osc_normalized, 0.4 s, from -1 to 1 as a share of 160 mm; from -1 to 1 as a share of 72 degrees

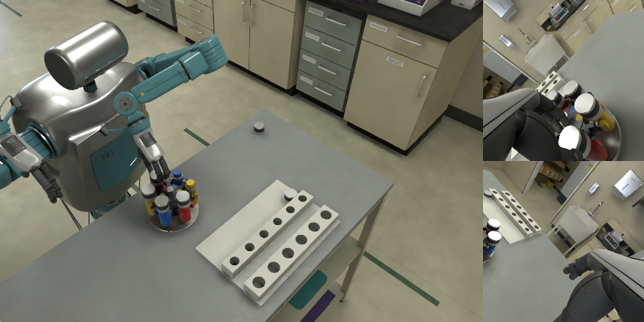R 299 -314 322, 0 0 -100, 100 -1 0, 96, tips 15 -12 123, 21 106 124, 4 106 125. L 356 -26 144, 1 1 -100, -98 19 -1, 36, tips 15 -21 124, 21 -72 125, 4 -72 125. Base. Camera 1035 -568 1016, -40 59 -70, 83 56 1

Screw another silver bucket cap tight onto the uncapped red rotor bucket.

[0.000, 0.000, 0.000, 0.000, 0.000, 0.000, -1.00, 0.000, 0.000, 0.000, 0.000, 0.000, 0.000, 0.000, 0.000, 0.000, 0.000, 0.001, -0.023, 0.001, 0.001, -0.014, 0.63, 0.016, -0.116, -0.033, -0.002, 0.066, -0.017, 0.000, 0.012, -0.007, 0.000, 0.000, 0.000]
